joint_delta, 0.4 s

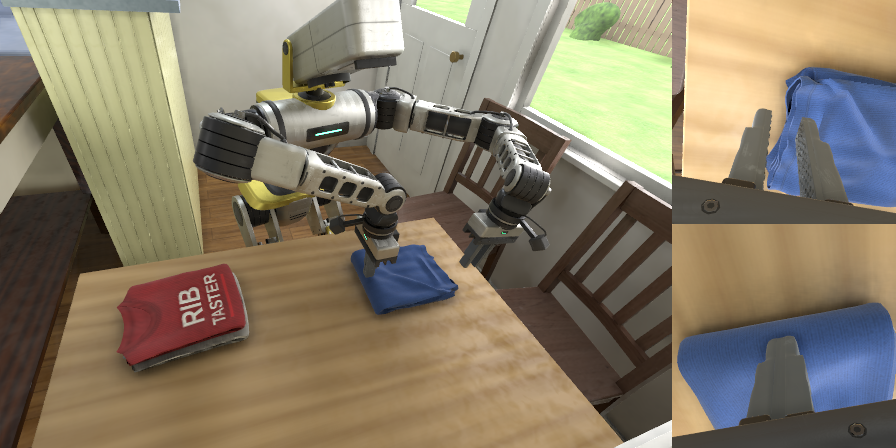R joints 116 18 -118 109 -71 65 4, 376 -42 829, 0 0 -100, -97 24 0, 0. L joints 92 37 -86 85 101 -91 -145, 488 152 866, -8 -16 -98, -23 -96 18, 20. Torso joints 282. Base. Camera 749 -436 1395, -61 47 -64, 55 83 9

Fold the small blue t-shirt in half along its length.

R491496494500489492505500 B500500500
